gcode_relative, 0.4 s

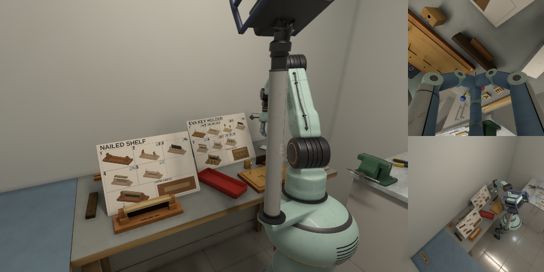R 431 -202 164, -18 6 -98, 21 -97 -10, 0, tips 0 -6 131, 6 2 132, -5 3 131. Base. Camera -524 682 634, 84 -41 -35, -44 -90 0

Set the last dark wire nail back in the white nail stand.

G91 G1 X-59.2 Y89.4 Z30.2 A0.8 B3.7 C6.5 S2.4
